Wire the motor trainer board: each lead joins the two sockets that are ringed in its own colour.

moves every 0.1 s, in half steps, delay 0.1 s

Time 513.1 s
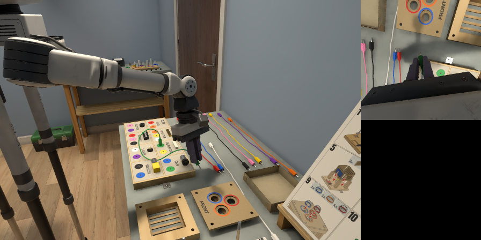C525 R508602396514598486427500431012e424520363

R462484508521478523500
R464488506521478525500
R466488508521476525500
R466492506519476527500
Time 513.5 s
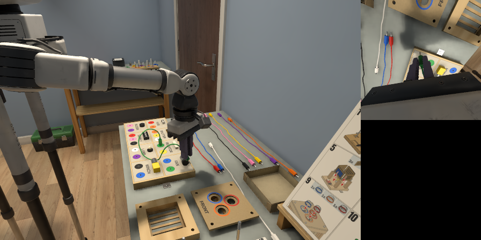C525 R501599398498600502439500420012e421523361

R466494508517478527500
R470498507517478527500
R472502505515478529500
R474506505513478529500
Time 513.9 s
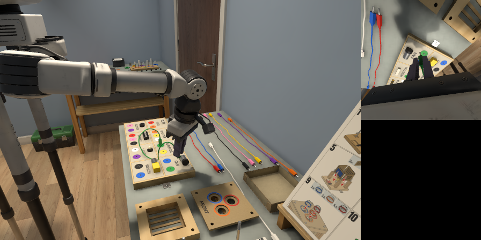C525 R494598399478597512453500412012e424526361

R478508505513478529500
R480512503511478530500
R484516503511478530500
R488514503509480526500
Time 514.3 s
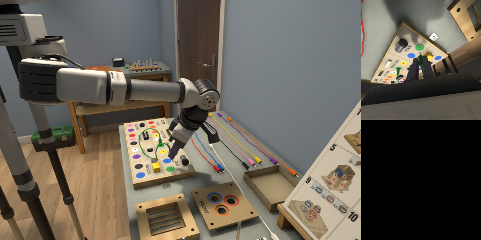C525 R490601400456588515468500405012e432531365

R492514502505484522500e541500526
R494512500503488516500e533492523
R498512500500492510500
R498510500
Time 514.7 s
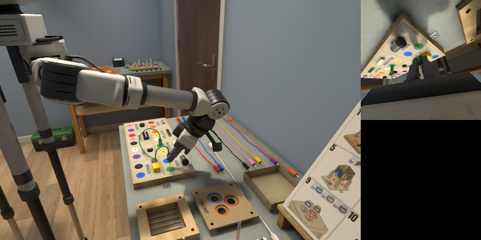C525 R489603400444582513477500403012e438532369

R498508500
hold
R500502500
hold
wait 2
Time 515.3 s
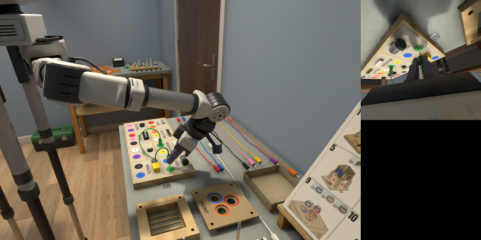C525 R489604400444582513477500403012e438532369

R502504500
R504508500
R504512502
R502512502
R500512500
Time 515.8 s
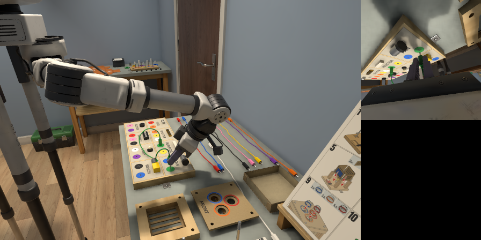C525 R489606400444582513477500403012e439533369

R500512500
R500512500
R500512500
R500514500
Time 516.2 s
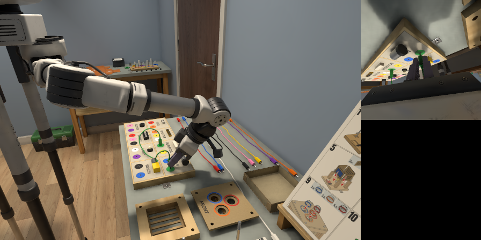C525 R489608400444582513477500403012e440535370

R500518500
R500518500
R500520500
R498524500
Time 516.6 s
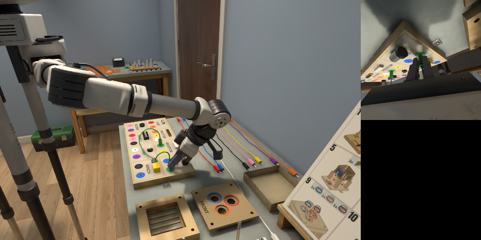C525 R489610400443581513477500403012e440536370

R498526500
R498526500
R498528500
R500500500500500500500
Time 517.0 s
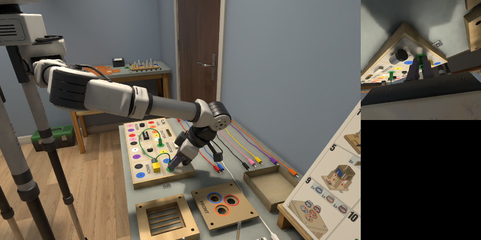C525 R489611400443581513477500403012e441537370

hold
R500496500500500498500
hold
hold
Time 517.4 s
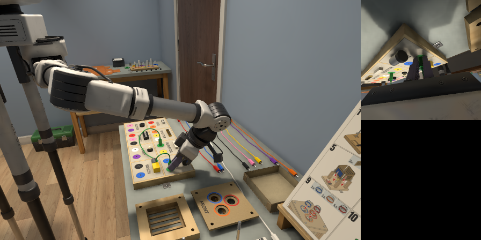C525 R489611400444582513477500403012e440536370

hold
R498498500
hold
R498500500
R498500500500500500500
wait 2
R500500500500500500511
hold
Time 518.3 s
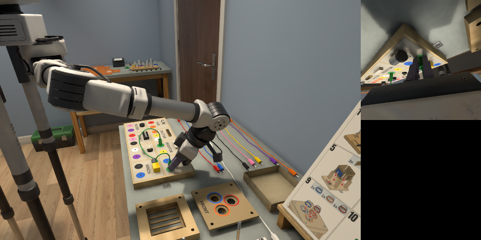C525 R489611400444582513477500403012e440536370

hold
hold
hold
hold
R502486500
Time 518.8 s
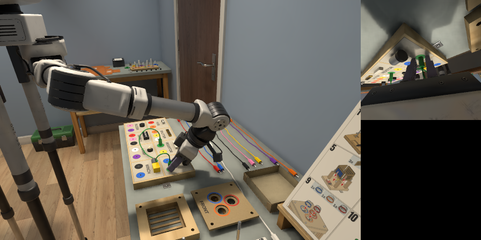C525 R489611400444582513477500403023e440536370

R506462500
R512442503500494496500
R514434507497482488500
R513436513497472482500
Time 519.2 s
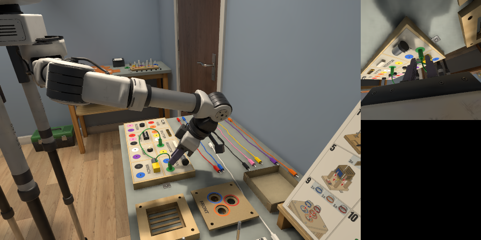C525 R491601401446584510482500402023e439530370

R511444518499470478500
R511452524501468476500
R511458528501468476500
R510462534501468476500
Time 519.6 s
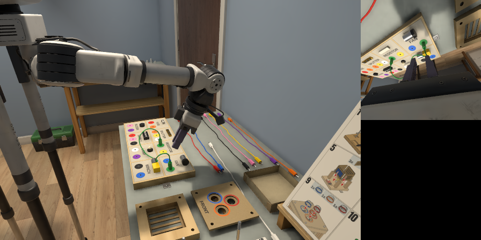C525 R493591406460592498505500400023e436521370

R508468540503468476500
R506472546505468478500
R506476552507468478500
R507480558509466478500
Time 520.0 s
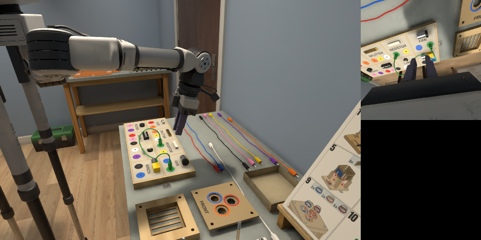C525 R495585415477597493528500404023e434516369

R505486562509466478500
R505490566511468477500
R503496572513468479500
R501500576513468479500
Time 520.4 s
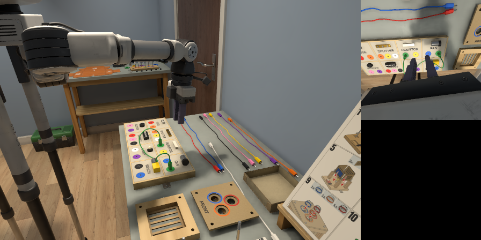C525 R496582428494600497551500414023e433516369

R502504580513468481500
R502508580515468481500
R502512582517468481500
R500516584519468483500
